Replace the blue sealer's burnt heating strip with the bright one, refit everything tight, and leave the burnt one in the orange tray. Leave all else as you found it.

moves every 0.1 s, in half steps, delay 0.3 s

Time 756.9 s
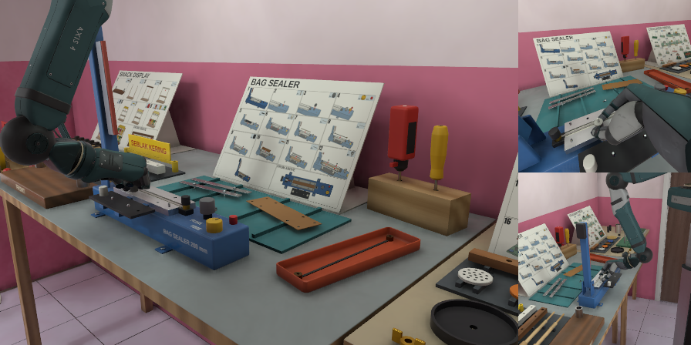C516 R438566459498567574600497506005t515529625i516556626m506544567e434453442

hold
hold
hold
R500498500491496500500
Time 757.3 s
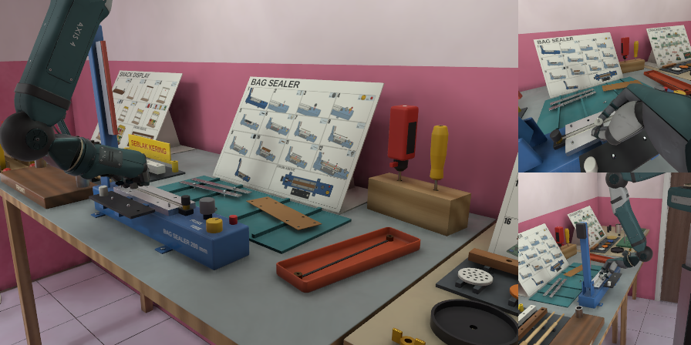C516 R438565459498567574600497506005t515529625i516556626m506544567e434451442

R503496501481492498500
R504494503477488498500
R503496501477488498500
R504496503479486497500
R504496503478486495500
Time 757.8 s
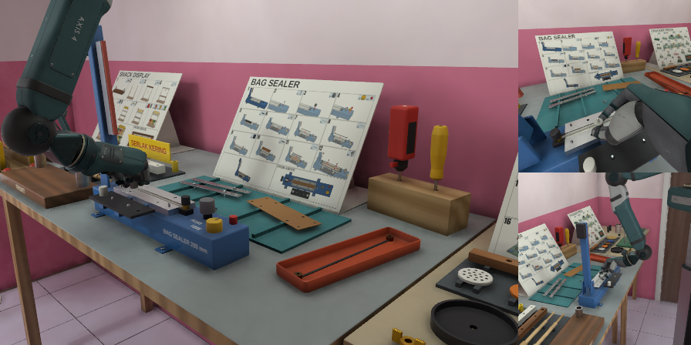C516 R438565459496572570600497509005t515529625i516556626m506544567e434448442

R504496503478484495500
R504496503478484495500
R502496504478482495500
R502496504477480493500
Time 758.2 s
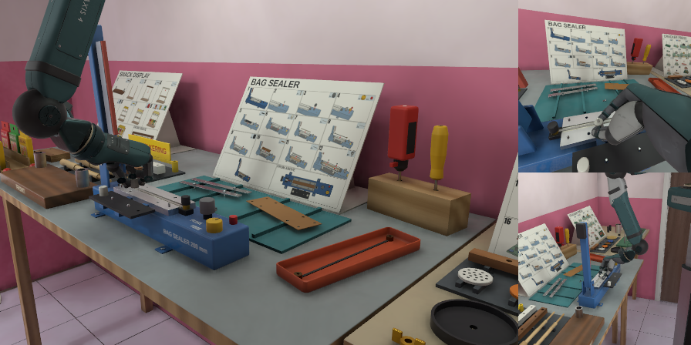C516 R439564459492583555598496520005t515529625i516556626m506544567e435439443

R501498502477478493500
R502496504478478491500
R502498504480476490500
R502498504480474490500
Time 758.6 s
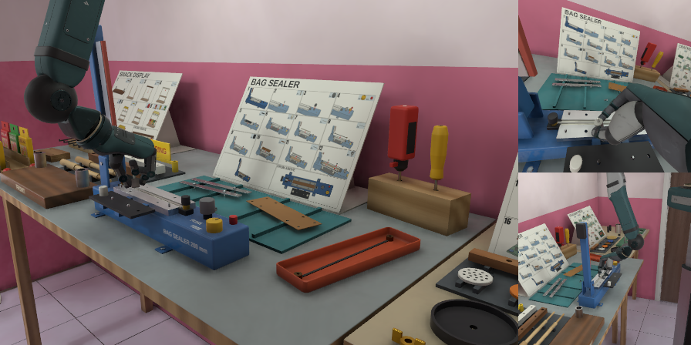C516 R439564459489590542595496532005t515529625i516556626m506544567e435434443

R502498504480474490500
R502498504481472487500
R500498504482472486500
R499498503482470486500t502507498
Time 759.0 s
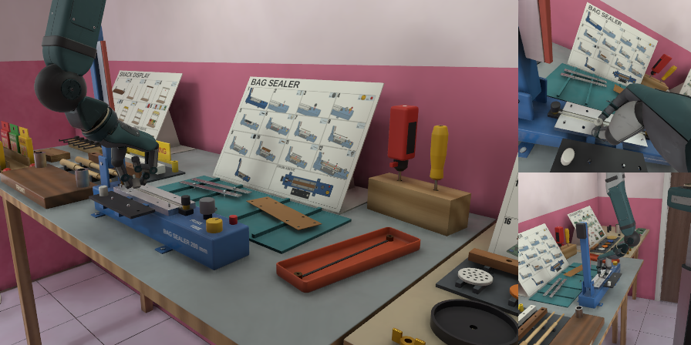C516 R439564459490596526588496548005t515529625i516556626m506544567e435430444

R499500503482470484500
R499500503483470483500
R497500504485470483500
R496500502485468483500
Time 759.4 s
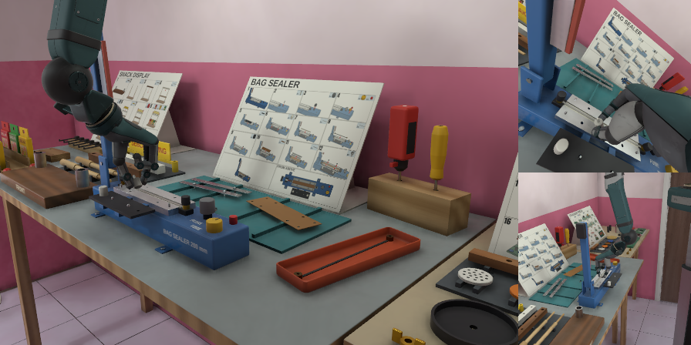C516 R440564459496599511576496565005t515529625i516556626m506544567e433426444

R496502502485468483500
R498502501487470482500
R497502499489470481500
R496502500491470480500
